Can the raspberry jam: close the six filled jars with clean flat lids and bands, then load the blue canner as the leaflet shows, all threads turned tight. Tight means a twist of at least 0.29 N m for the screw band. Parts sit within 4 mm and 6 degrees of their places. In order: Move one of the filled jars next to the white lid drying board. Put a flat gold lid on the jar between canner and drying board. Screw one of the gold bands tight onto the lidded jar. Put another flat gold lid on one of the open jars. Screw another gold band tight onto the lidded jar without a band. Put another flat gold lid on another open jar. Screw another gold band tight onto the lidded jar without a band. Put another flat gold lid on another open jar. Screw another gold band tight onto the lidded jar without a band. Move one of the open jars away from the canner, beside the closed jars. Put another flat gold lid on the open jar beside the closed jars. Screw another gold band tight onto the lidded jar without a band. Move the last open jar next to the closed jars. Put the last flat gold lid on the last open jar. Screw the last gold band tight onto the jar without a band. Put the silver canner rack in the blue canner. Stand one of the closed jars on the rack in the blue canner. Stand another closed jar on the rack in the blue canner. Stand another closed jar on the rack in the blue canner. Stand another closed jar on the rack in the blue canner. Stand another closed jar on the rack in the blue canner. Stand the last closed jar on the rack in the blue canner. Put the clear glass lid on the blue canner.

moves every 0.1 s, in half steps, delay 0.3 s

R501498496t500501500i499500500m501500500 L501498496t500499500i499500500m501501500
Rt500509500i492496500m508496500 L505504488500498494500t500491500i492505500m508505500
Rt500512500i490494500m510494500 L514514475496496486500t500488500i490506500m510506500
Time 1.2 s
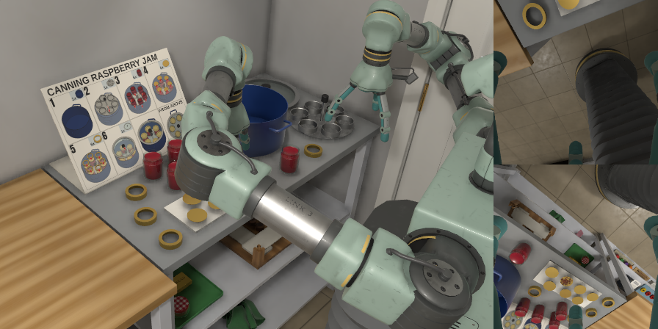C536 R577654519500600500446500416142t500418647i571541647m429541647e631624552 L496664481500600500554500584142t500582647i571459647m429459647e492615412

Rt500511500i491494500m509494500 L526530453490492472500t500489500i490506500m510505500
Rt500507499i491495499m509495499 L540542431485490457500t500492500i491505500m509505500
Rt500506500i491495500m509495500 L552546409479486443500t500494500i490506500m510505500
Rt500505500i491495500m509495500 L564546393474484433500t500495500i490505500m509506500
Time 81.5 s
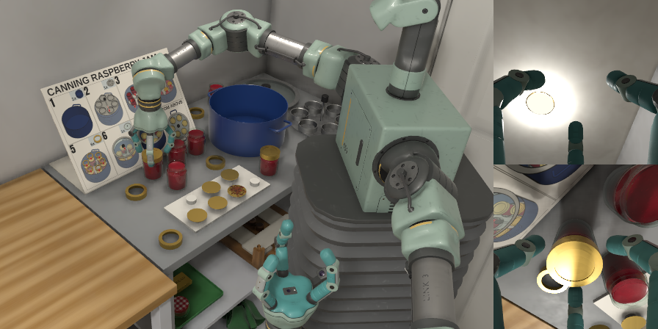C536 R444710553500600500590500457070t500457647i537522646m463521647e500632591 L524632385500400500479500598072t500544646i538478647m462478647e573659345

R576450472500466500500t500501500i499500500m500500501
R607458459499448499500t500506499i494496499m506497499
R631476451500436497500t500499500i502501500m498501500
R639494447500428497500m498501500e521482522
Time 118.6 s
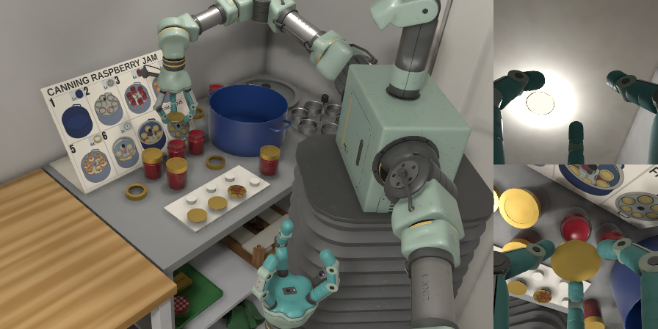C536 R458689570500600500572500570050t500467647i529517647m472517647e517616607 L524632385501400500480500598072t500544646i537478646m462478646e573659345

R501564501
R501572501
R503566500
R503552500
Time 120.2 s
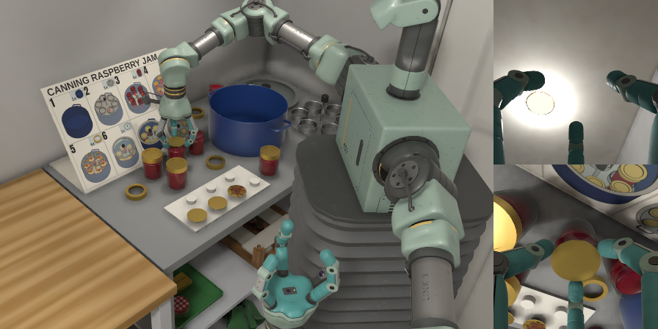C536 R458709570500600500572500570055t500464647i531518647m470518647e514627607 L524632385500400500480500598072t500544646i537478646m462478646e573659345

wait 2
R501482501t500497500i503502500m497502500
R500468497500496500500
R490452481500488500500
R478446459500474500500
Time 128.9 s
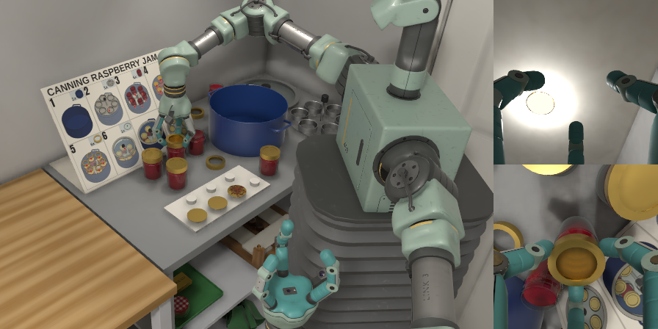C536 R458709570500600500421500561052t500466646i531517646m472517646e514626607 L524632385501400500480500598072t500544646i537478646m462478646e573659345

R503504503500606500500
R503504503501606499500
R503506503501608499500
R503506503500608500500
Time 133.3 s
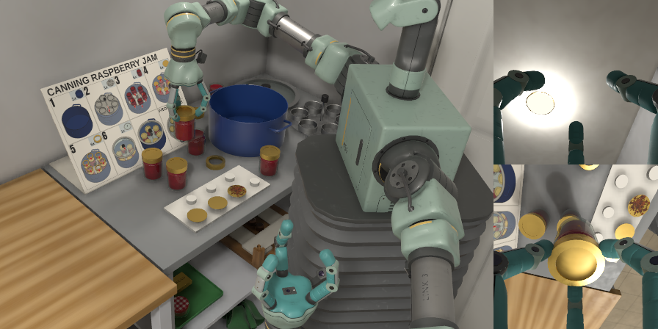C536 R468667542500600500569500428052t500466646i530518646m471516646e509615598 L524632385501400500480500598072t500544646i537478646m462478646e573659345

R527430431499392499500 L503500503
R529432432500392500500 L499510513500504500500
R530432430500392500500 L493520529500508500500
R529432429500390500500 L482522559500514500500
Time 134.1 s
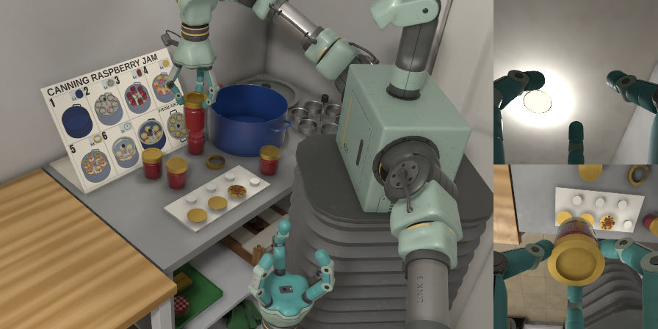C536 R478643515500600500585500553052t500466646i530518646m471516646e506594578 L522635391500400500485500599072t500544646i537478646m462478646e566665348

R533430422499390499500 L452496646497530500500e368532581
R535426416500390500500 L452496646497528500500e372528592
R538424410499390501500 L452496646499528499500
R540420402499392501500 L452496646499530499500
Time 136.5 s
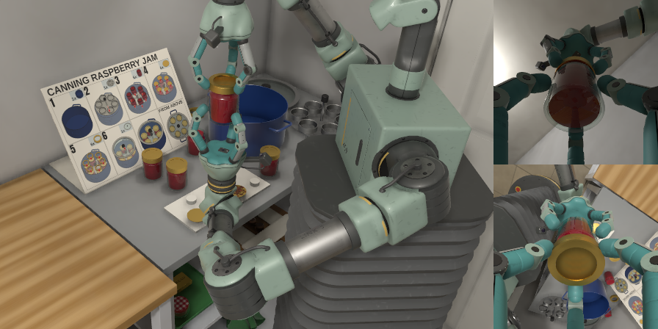C536 R495607467500600500427500568052t500466646i530517646m471516646e517570530 L495624468500400500539500592056t500533647i532482646m467481647e506669400

R504500501500608500500 Li481511493
R503500503500622500500
R503500503500628500500
R503500503499628501500
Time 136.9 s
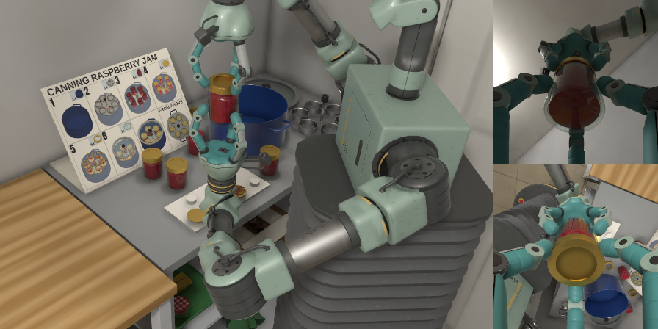C536 R495608467500600500455500589052t500466646i530517646m471516646e517570531 L495624468500400500539500592052t500532646i530483646m468483646e506669400

R503500503500628503500
R503500503501628501500
R503498503500630500500
R503498503500630500500 Lm522509493
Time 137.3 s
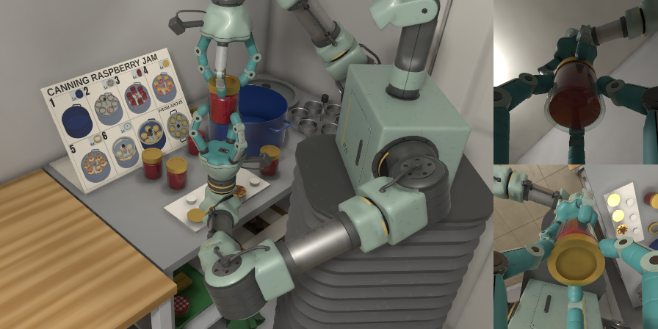C536 R495608467500600500531500595052t500466646i530517646m471516646e517571531 L495624468500400500539500592052t500532646i529483646m468483646e506669400

R503498503500628500500
R503500503501628501500
R503500503501628501500
R504498501501626501500
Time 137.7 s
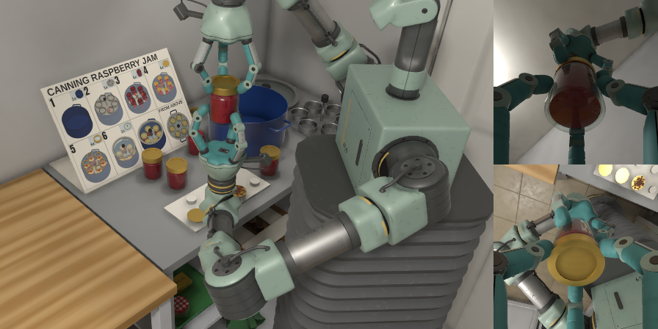C536 R495608467500600500585500552052t500466646i530517646m471516646e517570531 L495624468500400500539500592052t500532646i529483646m468483646e506669400

R504498501500622500500
R503498503500602500500e490510499
R504498504500582500500
R504500504500568500500
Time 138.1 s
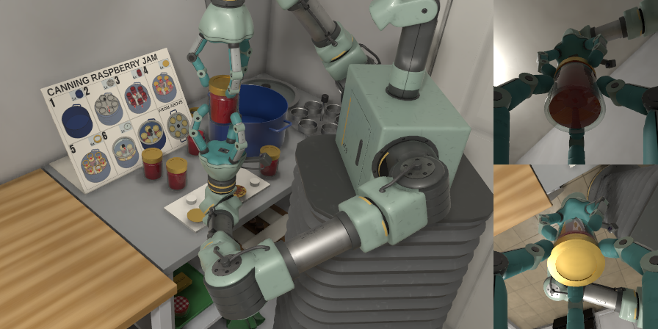C536 R495609467500600501594500466052t500466646i530517646m471516646e517570530 L495624468500400500539500592052t500532646i530483646m469483646e506669400

R504500504501562501500
R503498503500560500500
R504498501500560500500
R504498501500562500500
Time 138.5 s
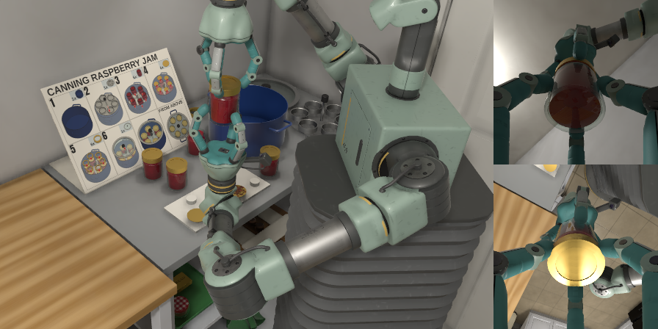C536 R495609467500600500565500424052t500466646i530517646m471516646e516571531 L495624468500400500539500592052t500532646i530484646m469483646e506669400

R503498503500562500500
R504498504500562500500 L501496501500500500500
R506498503500560500500i474488489m519484491 Li483511494m523507492
R504496501500482500500 L503498503i485513494m525505492
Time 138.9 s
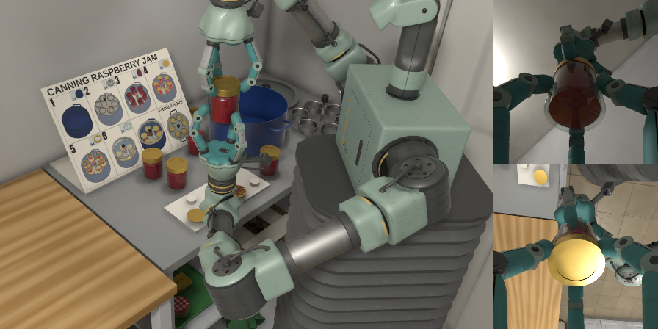C536 R495609467500600500537500407052t500466646i531516646m472517646e516571531 L495624468500400500540500592052t500532646i529483646m468484646e506669400

R504496501500462500500i472490489m516481491 Li486515494m526503492
Li486517493m525501492
hold
Rt501520493m519484491 Li481515492m521504493
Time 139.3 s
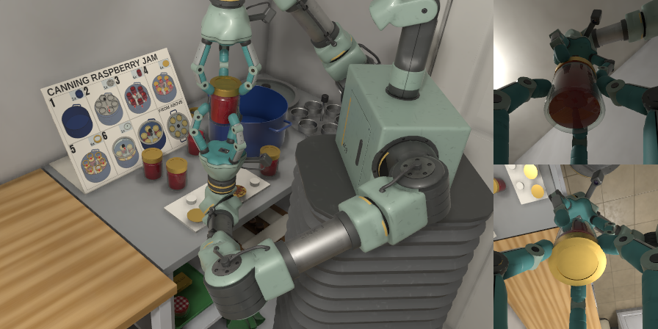C536 R495609467500600500519500402052t500466646i532516646m473517646e516571531 L495624468500400500540500591052t500532646i528480646m468486646e506669400

R500496503500506500500
R500496503500512500500
R503496503501518501500
R503496503501520501500
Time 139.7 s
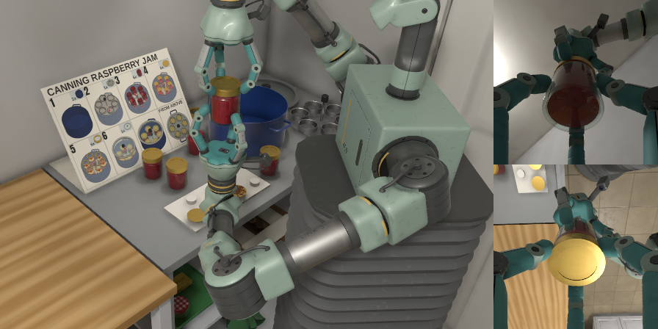C536 R495609467500600500526500404052t500466646i531517646m472516646e516571531 L495624468500400500540500592052t500532646i531482646m470484646e506669400

R503496503501518501500 Li482516492m522503493
hold
R503496503500508500500 Li483518492m523501493
Rt501520493i473490489m517481491
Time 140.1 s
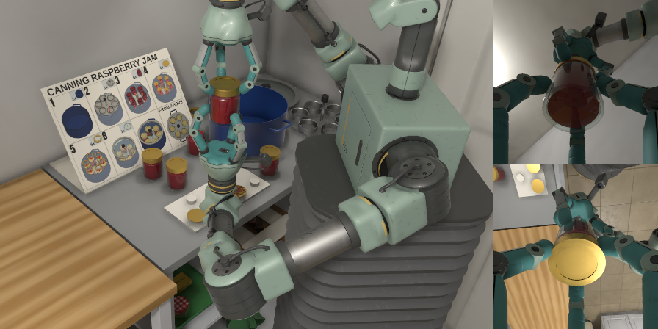C536 R495609467500600500519500402052t500466646i532516646m473517646e516571530 L495624468500400500540500591052t500532646i530481646m469485646e506669400

hold
Lt499486495i484519492m523500493
Rt501520493i472491489
hold
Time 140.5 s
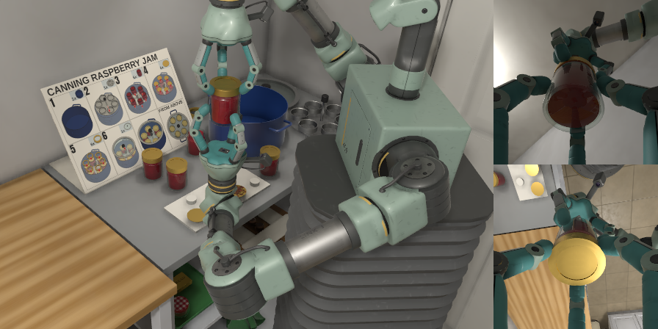C536 R495609467500600500514500401052t500466646i532515646m473517646e516571531 L495624468500400500541500591052t500532646i529480646m470485646e506669400

R504496504
Lt499486495i485520492
Rt501520493i472491489m516480491
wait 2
Lt500492498i490509497m511503497
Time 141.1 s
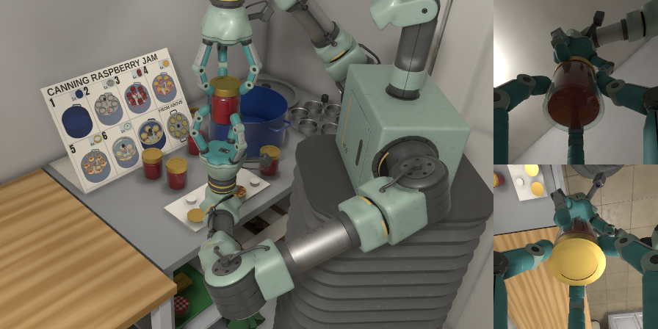C536 R495609467500600500514500401052t500466646i532516646m473517646e516571531 L495624468500400500541500591052t500533646i530481646m471483646e506669400

Lt500499500i499501500m501500500
Lt500501500i501499500m499499500
L503500500t500502500i503499500m499497500
Rt501520493i478487491m523485490 L503514500t500504500i504499500m499498500
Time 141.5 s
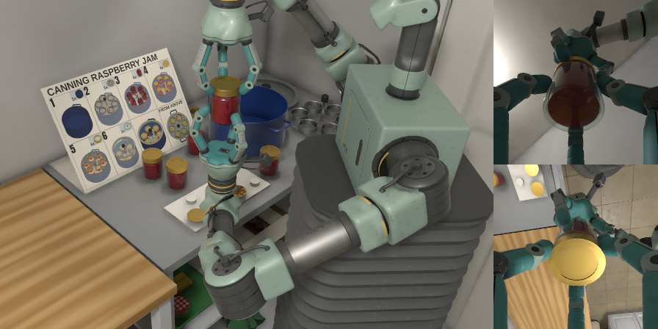C536 R495609467500600500514500401052t500466646i531516646m472517646e516571531 L495624468500400500541500591052t500533646i530482646m470483646e506669400

Rt501520492i481485491m525488489 L504534498t500508500i506497500m496496500
L512554481500494500500t500508500i505498500m494496500
R502498504i482484491m526489489 L519562455500488500500m495497500
R498508517499498501500 L532548416500482500500m498499500
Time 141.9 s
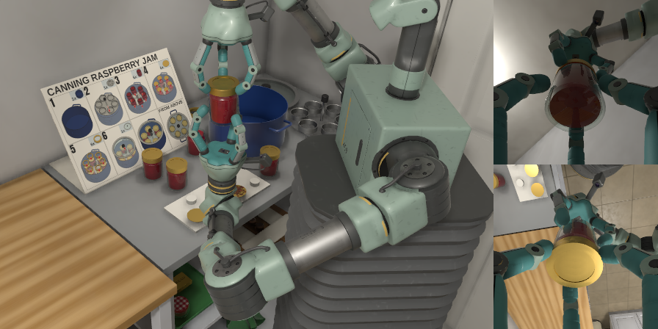C536 R495609467500600500513500401052t500466646i525521645m466512647e516571531 L495625467500400500540500592058t500536646i532480646m467481646e506669400

R490522534499496501500t501520493i482483491m526489490 L545528384499476501500i501500500e572516396
R482542562500492500500 L552510364499472501500e586498378
R473558586500488500500 L553500360501470501500i501500500e596490379
R465574608500482500500 L553498360501470501500e606486385
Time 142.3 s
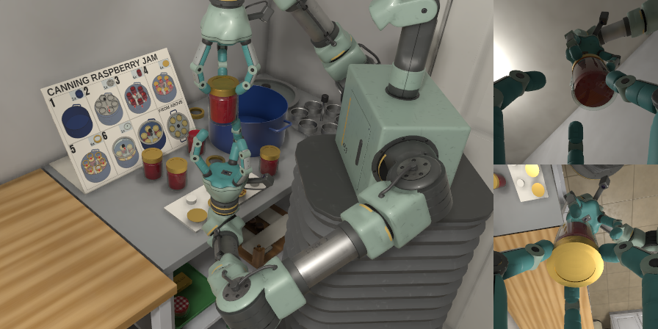C536 R494609468500600500513500401052t500466646i526520645m468513646e516572532 L498635460500400500534500594071t500543646i537478646m462478646e513678394

R462582620500480500500 L554496363501470501500
R460586623500476500500i480483490m525488489 L554496363501472501500
R461586621500474500500 L555496361501472501500
R462588620500472500500 L555496358501470501500
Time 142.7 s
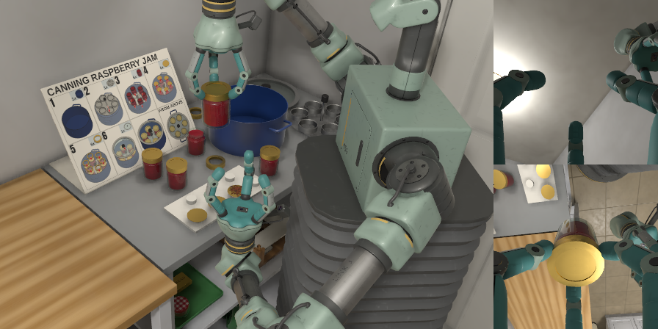C536 R489622484500600500522500402052t500467646i528519646m469515647e508580553 L508637431500400500514500599071t500543646i538478646m462478646e535676366

R462590620500472500500 L553494360500470503500
R461590618501470499500 L548488371501474501500e605446449
R461590618503470500500 L544480389501476501500
R461592618501470501500 L530472419501482501500
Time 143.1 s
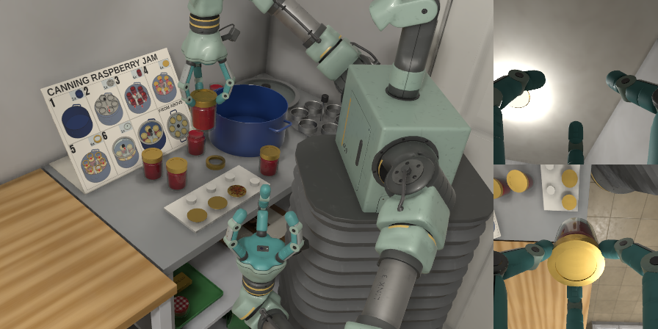C536 R481638506500600500537500407052t500466646i530518646m471516646e506592574 L517637406500400501496501600071t500544646i538478646m462478646e559669351

R461594618500470500500 L520470448501486501500
R462596617500470500500 L510478477
R462596614500470500500
R463598612501470501500 L503496500
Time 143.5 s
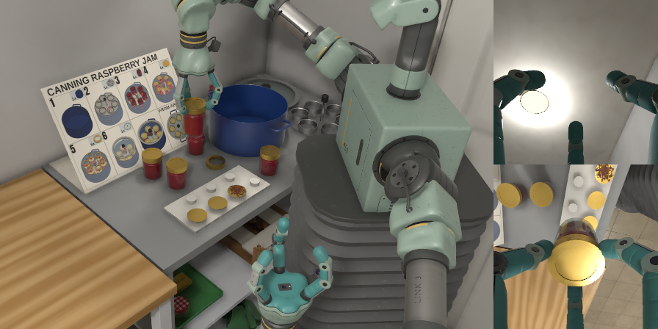C536 R474656527500600500554500416052t500466646i530517646m471516646e508603591 L524634387500400501482501598071t500544646i538478646m462478646e572660345

R463600610501472501500 L503496500
R464604605501474501500
R466606601500478500500
R471606592500480500500
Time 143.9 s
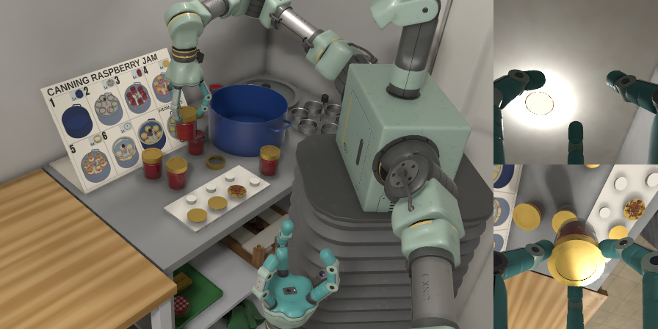C536 R466674548500600500569500428052t500466646i530517646m471516646e513615602 L524632385500400500480500598071t500544646i538478646m462478646e573659345

R476602578500484500500
R484590553500488503500
R492572530500492503500
R498550511i478483490m523488490
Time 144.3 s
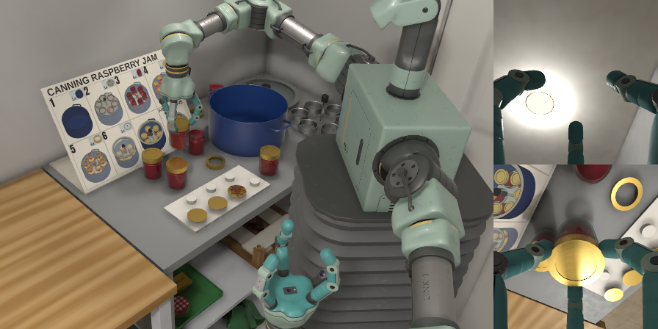C536 R461692564501600500578499437052t500466646i530517646m471516646e515623607 L524632385500400500480500598071t500544646i538478646m462478646e573659345

R500534503
R501520499
R504514498t500515495i483487493m517490493
Rt500505499i494496499m506496499
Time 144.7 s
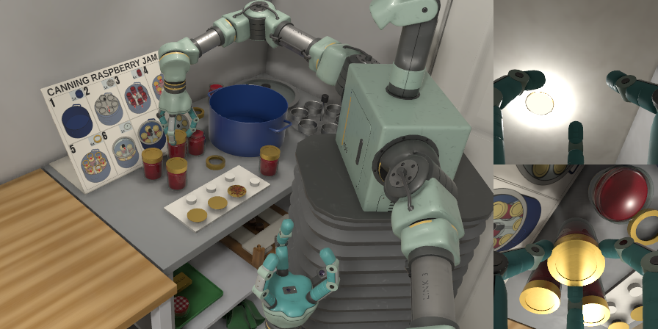C536 R458708571500600500581500442052t500466646i530517646m471516646e515632609 L524632385500400500480500598071t500544646i538478646m462478646e573659345

Rt500499500i500501500m499500500
Rt500498500i501501500m498501500
Rt500498500i502502500m497502500
Rt500497500i503502500m497502500
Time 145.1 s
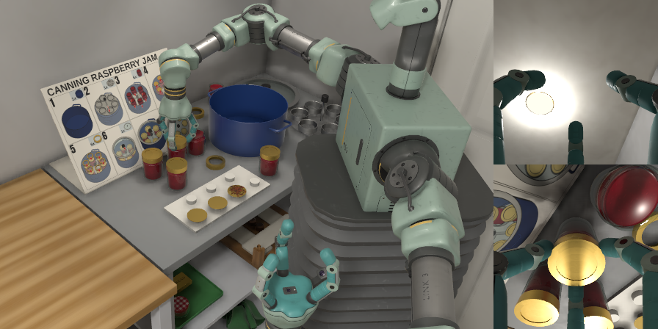C536 R458711571500600500581500442053t500466646i531517646m471516646e515633609 L524632385500400500480500598071t500544646i538478646m462478646e573659345

Rt500493500i506504500m493504500
Ri504503500
Ri503502500
hold
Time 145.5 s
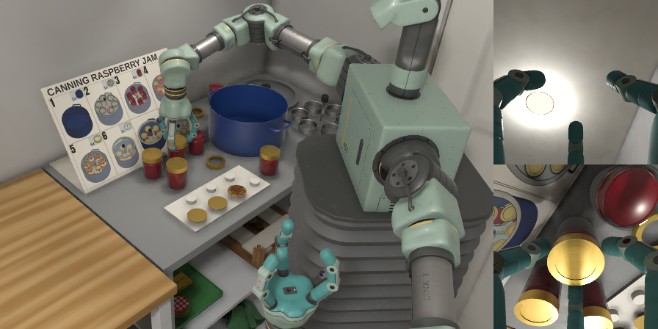C536 R458710571500600500581500442061t500462646i534519646m468518646e515633609 L524632385500400500480500598071t500544646i538478646m462478646e573659345

Rm499501500
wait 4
R501498499
hold
hold
hold
R501482501500498500500
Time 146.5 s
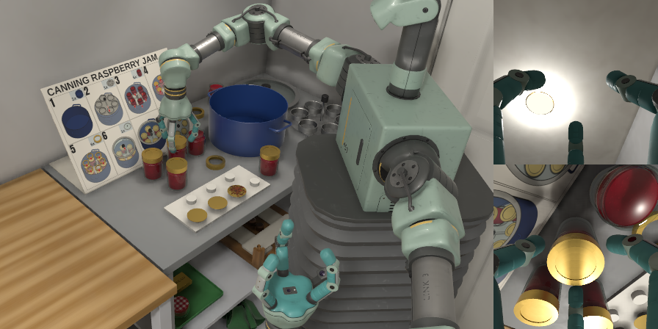C536 R458710571500600500581500442071t500456646i538522646m462522646e515633609 L524632385500400500480500598071t500544646i538478646m462478646e573659345

R504464504500492500500
R512450514499476499500
R524446527497454497500
R539456546497432495500
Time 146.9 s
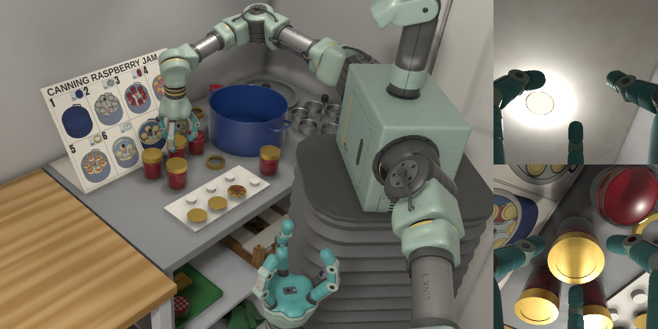C536 R458708571500600500582500443071t500456646i538522646m462522646e515632609 L524632385500400500480500598071t500544646i538478646m462478646e573659345

R550470558498418493500
R553490561498418493500e543488530
R547504556500428494500e537494525
R533516538498450496500
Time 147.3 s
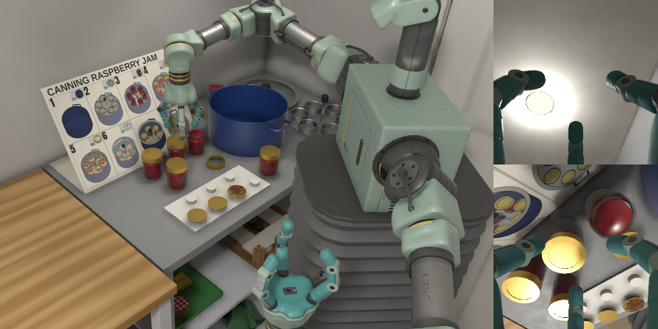C536 R464700578503600499597497477071t500456646i538522646m462522646e522628614 L524632385500400500480500598071t500544646i538478646m462478646e573659345

R520520523500470497500
R509514508500486497500
hold
R503498500500498500500
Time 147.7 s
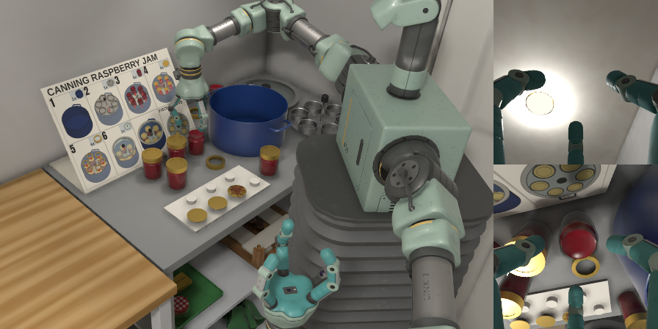C536 R471703585506600499599494512071t500456646i538522646m462522646e528628618 L525632385500400500480500598071t500544646i538478646m462478646e573659345

hold
hold
R503508500
R503522500
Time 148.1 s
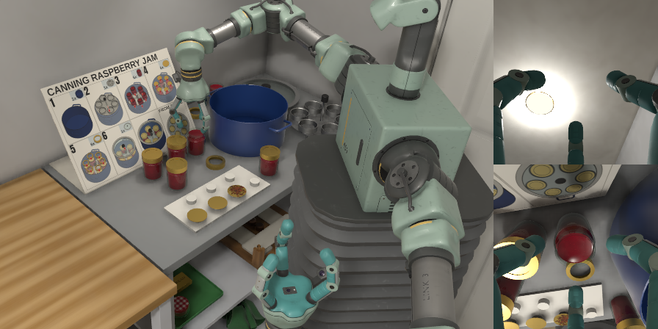C536 R471704586506600500599494515071t500456646i538522646m462522646e528628618 L524632385500400500480500598071t500544646i538478646m462478646e573659345

R506542500
R506554500
R506554500
R503544500
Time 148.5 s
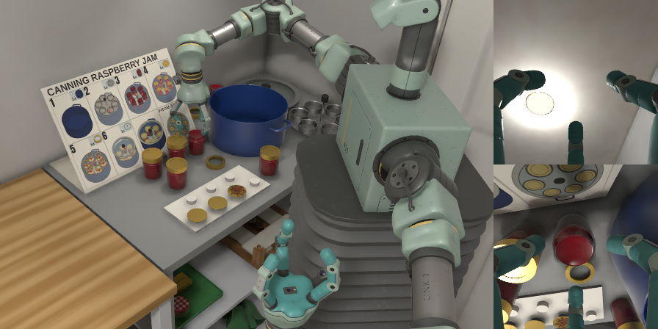C536 R471707586506600500599494515071t500456646i538522646m462522646e528629618 L524632385500400500480500598071t500544646i538478646m462478646e573659345

R503528500
R503518500
R503512500
hold
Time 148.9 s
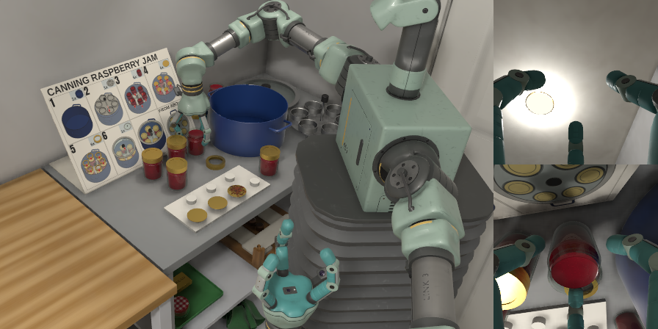C536 R471716586506600500599494515071t500456646i538522646m462522646e526633618 L524632385500400500480500598071t500544646i538478646m462478646e573659345

R501502499t500504500i495497500m505497500
Rt500503500i497499500m503498500
Rt500505500i496498500m504498500
R501498501t500505500i496498500m504498500
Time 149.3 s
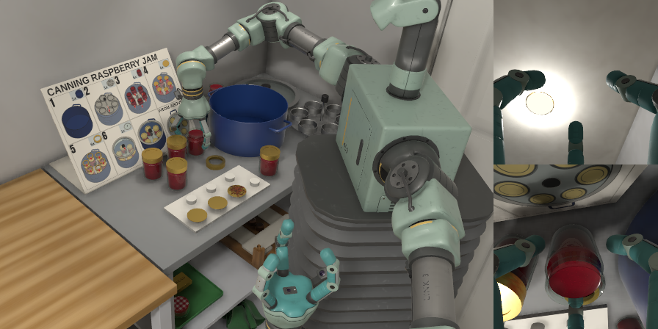C536 R471718586506600500599494515071t500456646i538522646m462522646e526634618 L524632385500400500480500598071t500544646i538478646m462478646e573659345

Ri496497500m504498500
Rt500505500i496497500m504498500
Rt500504500i496497500m504498500
Rt500499500i496498500m499500500
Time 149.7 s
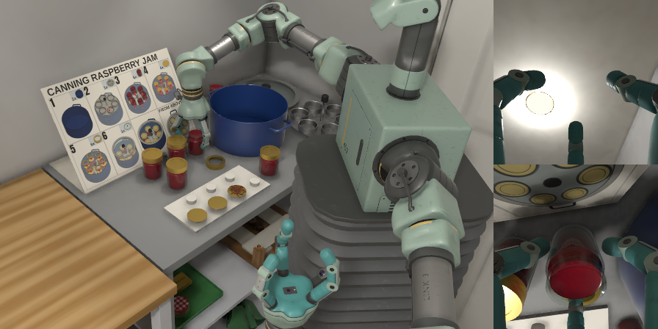C536 R471718586506600500599494515060t500463646i533519647m467519646e526634617 L524632385500400500480500598071t500544646i538478646m462478646e573659345

Rt500501500i499500500m500499500
Rt500507499i493496498m508495498
R503498500t500514497i486492495m516491495
R503496500t500517494i481489492m521488492
R503484500
R503466500
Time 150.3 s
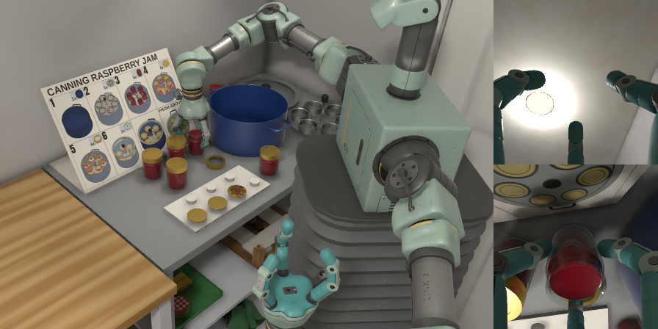C536 R471718586506600500599494515053t500466647i529516646m469518647e526634618 L524632385500400500480500598071t500544646i538478646m462478646e573659345

R501440499t500515495
R501418499
R500398494
R495392488500502500500e501450493
